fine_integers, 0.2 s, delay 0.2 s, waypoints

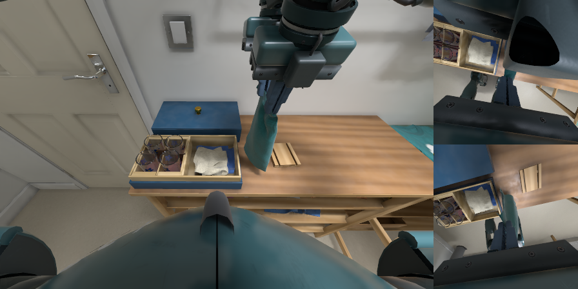R 415 -105 269, -21 0 -98, 0 -100 0, 4. L 349 -106 270, 21 -1 -98, 0 -100 1, 2. Base. Head 0 48. Camera 108 0 428, 67 0 -74, 0 -100 0
41462,-10539,26921,-31205,62,3365,412,34856,-10586,27030,31179,-25,3302,161,0,0,0,16,8389

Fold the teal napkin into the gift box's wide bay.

41714,-9983,24954,-31303,153,3321,0,35015,-9909,25080,31175,-24,3280,0,-3,35,0,16,8379
